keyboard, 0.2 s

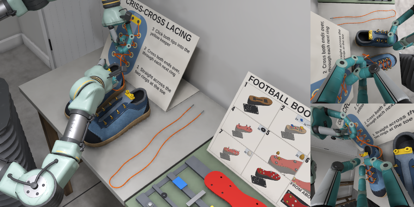R -164 799 970, 8 42 90, -4 91 -42, 11, tips 0 -14 147, 12 7 146, -12 7 147. L -111 782 1071, 21 88 -42, -40 -31 -86, 10, tips 0 -28 102, 5 -2 143, -5 -1 144. Base. Camera 1000, 0 70 72, 100 0 0

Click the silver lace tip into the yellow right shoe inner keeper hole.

R> x1 L> a12 f12 s3 k7 q2 j4 z6
